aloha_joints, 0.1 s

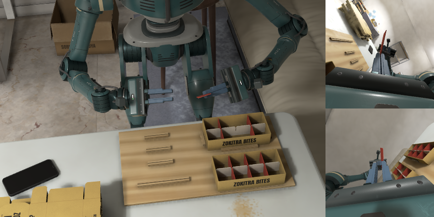R joints 15 23 -18 103 -67 57 -31, 447 -33 222, 17 98 12, 75 -5 -66, 14. L joints 12 47 -30 113 -50 33 -33, 434 88 202, 35 -94 1, -63 -23 74, 0. Torso joints 357. Base. Camera 1681 -139 1301, -74 5 -67, 11 99 -4
[0.209, 0.825, -0.517, 1.970, -0.876, 0.577, -0.581, 0.00, 0.257, 0.394, -0.322, 1.798, -1.172, 0.992, -0.533, 0.12, 0.357, 0.000, 0.000, 0.000]

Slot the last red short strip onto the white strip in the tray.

[0.310, 0.982, -0.658, 2.051, -1.012, 0.431, -0.359, 0.00, 0.333, 0.481, -0.348, 1.802, -1.206, 1.074, -0.511, 0.12, 0.357, 0.000, 0.000, 0.000]
